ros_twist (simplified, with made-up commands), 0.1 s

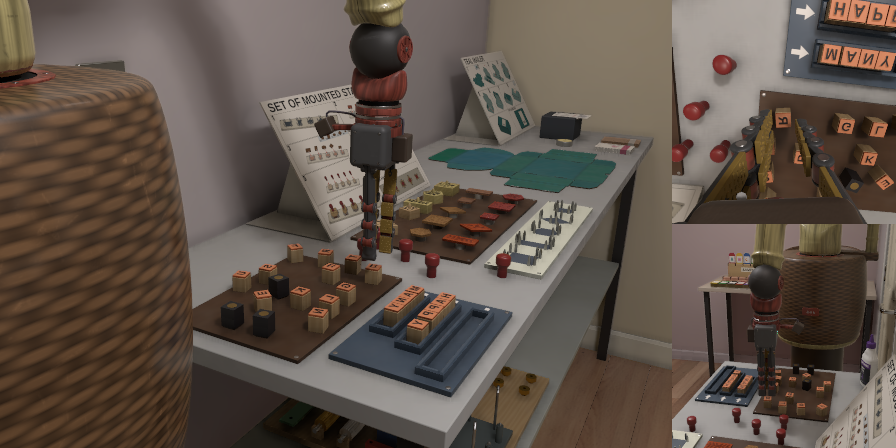R 606 -40 63, 0 0 -100, -98 -20 0, 27. Camera -181 -488 395, 79 52 -32, 55 -84 1

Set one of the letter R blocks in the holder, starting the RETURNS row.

twist: {linear: {x: 0.000, y: 0.000, z: -0.070}, angular: {x: 0.00, y: 0.01, z: -0.09}}
gripper: {position: 0.027}
